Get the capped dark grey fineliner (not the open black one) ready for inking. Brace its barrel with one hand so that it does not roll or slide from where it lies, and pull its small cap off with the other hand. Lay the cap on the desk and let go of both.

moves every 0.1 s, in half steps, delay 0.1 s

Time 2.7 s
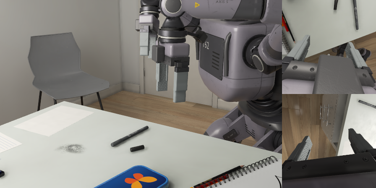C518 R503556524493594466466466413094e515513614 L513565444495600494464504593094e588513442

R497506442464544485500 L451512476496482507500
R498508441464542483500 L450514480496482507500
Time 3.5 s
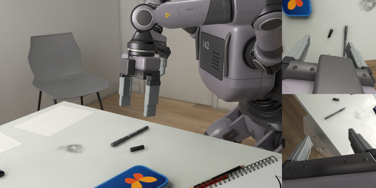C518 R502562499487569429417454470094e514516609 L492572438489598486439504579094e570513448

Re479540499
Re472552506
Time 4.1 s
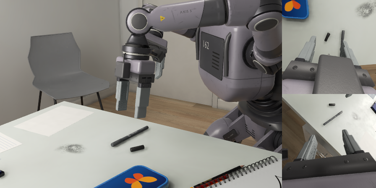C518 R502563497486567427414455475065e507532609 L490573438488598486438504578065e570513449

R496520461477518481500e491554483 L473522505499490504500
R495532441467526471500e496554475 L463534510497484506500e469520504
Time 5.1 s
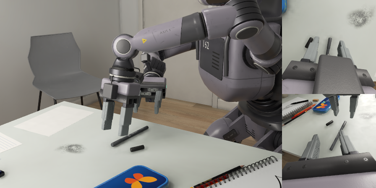C518 R499585469483532407402499518050e512569593 L479589446483597481424500565050e559519452

R498512490 L499506504
hold
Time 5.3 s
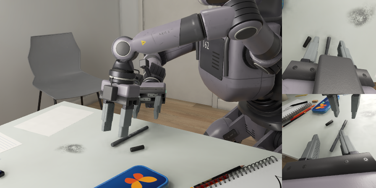C518 R499587468482531407402500519050e513571591 L479590446483597481424500565050e559519452

hold
R500508503500498500460 L501510501499500501482
R499516504500498500460 L503522503
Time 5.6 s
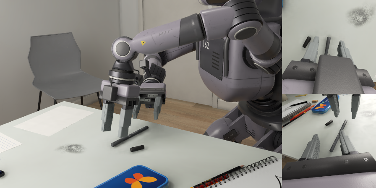C518 R499587468482531407402500518050e513571592 L479590446483597481424500565050e559519452

R497518506500498500460 L503526503
R497514503 L503524503
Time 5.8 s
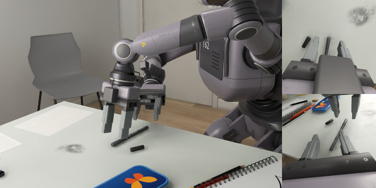C518 R499589469483531406402500518050e513572592 L479593447483596480424500565044e558520452

R499512501 L501520501
R500512500500500500468 L500516500
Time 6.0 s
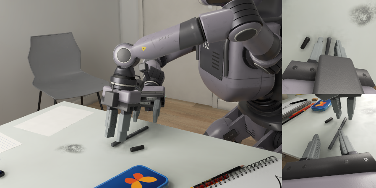C518 R499590469484531406401500517017e513572592 L479595447483597480424500565032e558520452

R500514500 L499512499
R500516500 L500508500499500499468
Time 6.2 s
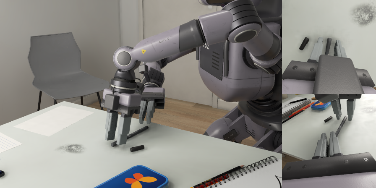C518 R499591469484531406401500517010e513573592 L479597447483597480424500565032e558521452

R500516500
R500516500 L500500500500500500500
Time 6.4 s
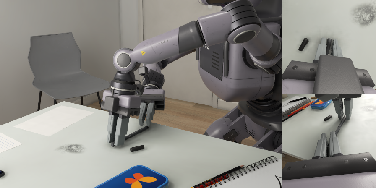C518 R499593469484531406401500517002e514574592 L479597447483596480424500565009e557521452

R499520501
R499522501
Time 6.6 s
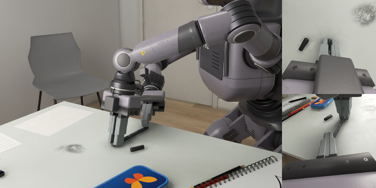C518 R499593469484529406401500517000e514575592 L480597447483596480424500565009e557521452

R497524503
hold
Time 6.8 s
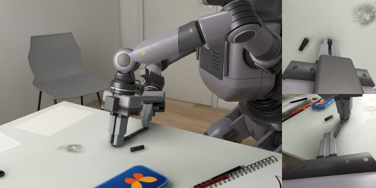C518 R499593469484528405401500517000e514576592 L480597447483596480424500565009e557521452

hold
R496528504 L496500496
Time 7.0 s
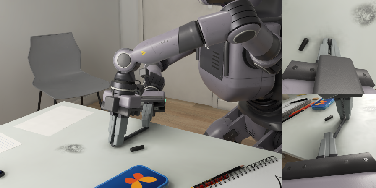C518 R499593469484528405401500516000e514576592 L480597447483596480424500565009e557521452

R496530507 L493500493
R497530509 L487500488
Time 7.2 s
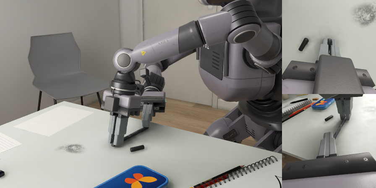C518 R499593469484527405401499516000e515577593 L480597447483597480424500565009e557521452

R497530509 L482500481
R496530510 L482500478
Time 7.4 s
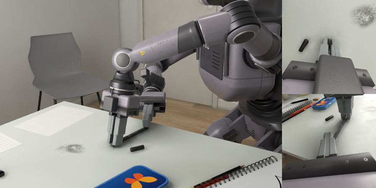C518 R500593469484527405401500516000e515577593 L478597445483597480424500565009e556522452

L479500475
R493530507 L477500475
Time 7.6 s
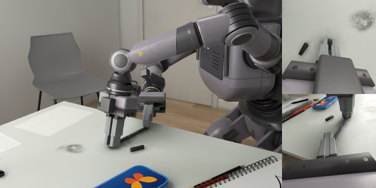C518 R500593469484526405401499516000e515577593 L476597443483597480424500565009e555524453

R492530506 L477500475
R490528505 L479502475
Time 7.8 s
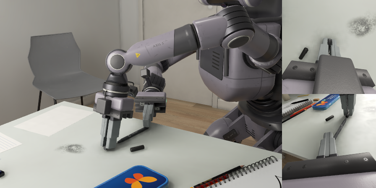C518 R500593469484527405401500516000e515577593 L474597441483597480424500565009e553525453

R490524502 L484504479
R490520502 L488504486
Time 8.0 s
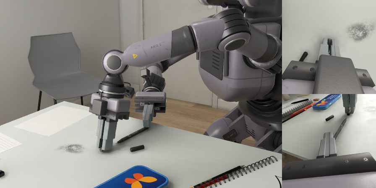C518 R500593469485527405401500516000e514577593 L472597438483597480424500565009e551527454

R490518502 L491504492
hold
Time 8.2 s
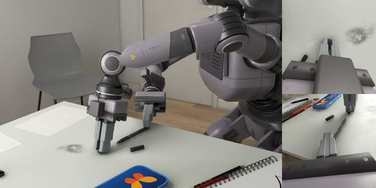C518 R500593469485528405401500516000e514576593 L471597437483597480424500565009e551528454

hold
L499502499
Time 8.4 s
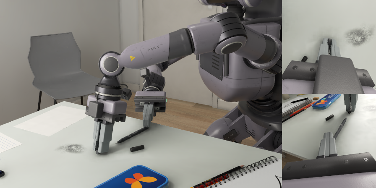C518 R500593469485528405401500516000e514576592 L471597437483597480424500565009e550528454

hold
L499502499500500500520
R490516502
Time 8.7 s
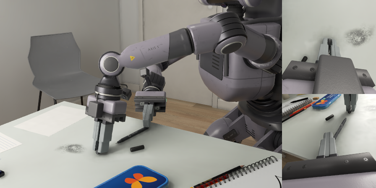C518 R500593469485529405401500516000e514576592 L471597437483596480424500565009e550528454

R490514502
R493512502
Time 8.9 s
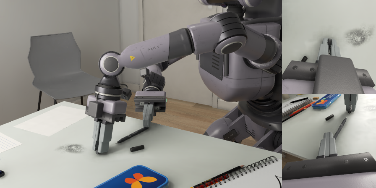C518 R500593469485529406401500516000e514576592 L471597437483596480424500565009e550528454

R493510502
R493508502 L500502500
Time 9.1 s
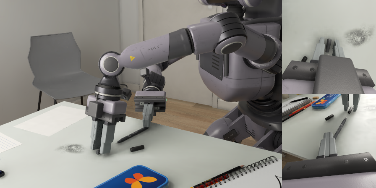C518 R500593469484529406401500516000e514575592 L471597437483596480424500565029e550528454

R494506500
R494504500
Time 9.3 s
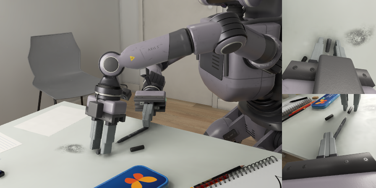C518 R499593469484530406401500517000e514575592 L471597437483596480424500565029e551528454

R497502500
R497500500
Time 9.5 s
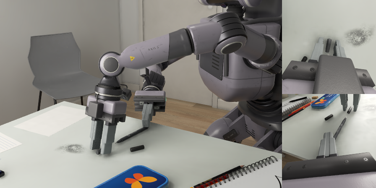C518 R499593469484530406401500517000e514575592 L471598437483596480424500565029e551528454

R499496499 L500500500
R500492500 L500492500
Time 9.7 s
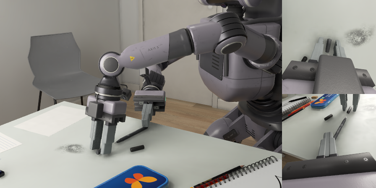C518 R499593469484531406401500517000e514575592 L471598437483596480424500565029e551528454

R501486501e493482502 L500482500
R503474506e490480505 L500472500
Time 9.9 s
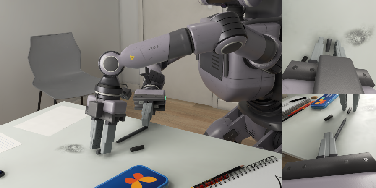C518 R499592469484531406401500517000e513573592 L471596437483596480424500565029e551527454

R505458513500500500540 L501464501500500500540
R512434528500500500540 L504440501500500500540
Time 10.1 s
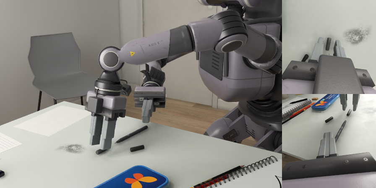C518 R500588470484531406402500517000e512571594 L471592437483596480424500565029e551526455

R521416542500500500540 L507420501500500500540
R527420553500500500540 L510416501500500500540
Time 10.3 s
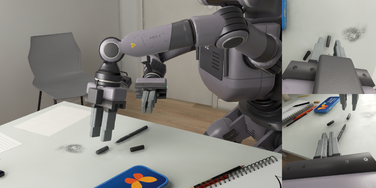C518 R502579474483531406402500517037e510569597 L471584437483596480424500565050e553523455

R529434557500498500540 L510432501500500500540
R523456546500498500540e481478540 L510458501500500500524
